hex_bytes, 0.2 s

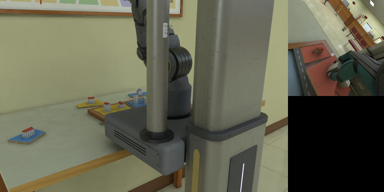R 100 302 1078, 0 100 0, 81 0 -58, 17, tips 13 23 104, 18 52 106, 3 54 105. Base. Camera 378, 0 27 96, 100 0 0

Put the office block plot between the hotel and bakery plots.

8528528A17FF7FD8AAF9B800800800800800800800800800800800800
